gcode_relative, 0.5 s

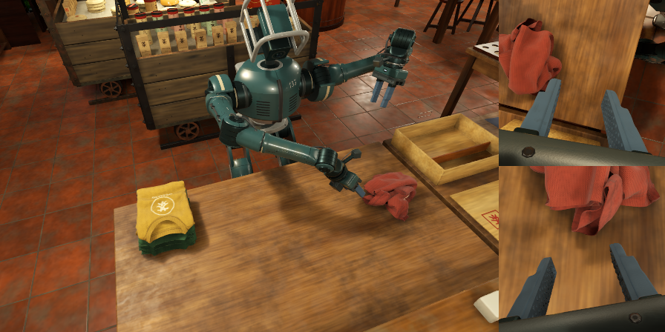R 540 123 881, 6 61 -79, 93 25 27, 57. L 359 286 1095, 17 -26 -95, -98 -1 -18, 43. Base. Camera 1132 -439 1691, -70 22 -68, 31 95 -2

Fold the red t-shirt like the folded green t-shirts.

T1 G91 G1 X3.1 Y11.0 Z-5.2 A-5.6 B12.1 C-13.7 S59.8
